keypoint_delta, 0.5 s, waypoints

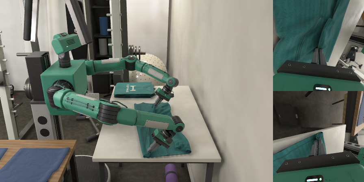R 60 828 1112, -66 75 -6, -74 -66 -8, 4. L 126 797 1614, -57 82 -6, -82 -57 -8, 4. Base. Camera 1657, -1 39 92, 100 2 0

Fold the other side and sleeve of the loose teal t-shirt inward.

R501500501503504499497498499 L503504500503502500495497499 B500500500
